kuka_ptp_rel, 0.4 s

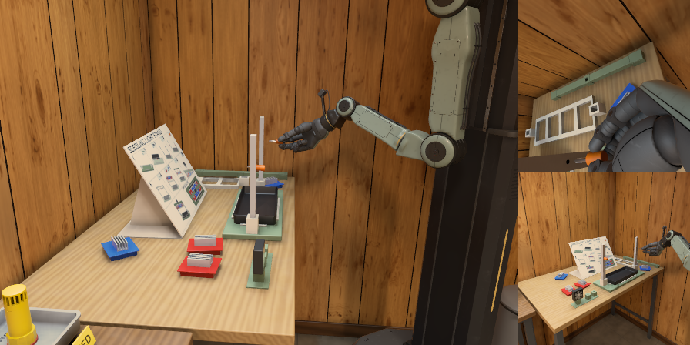R joints 73 -9 120 21 -62 90, 338 -446 213, 93 -25 -28, -37 -68 -64, 7, tips 19 41 148, 31 67 150, 9 67 150, -14 52 68. Torso joints 769. Base. Camera 1021 808 489, -41 -87 -27, -91 42 1

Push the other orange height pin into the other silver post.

PTP_REL {A1 -0.93, A2 0.39, A3 -0.72, A4 -1.08, A5 0.85, A6 1.32}
GRIP(0.0)
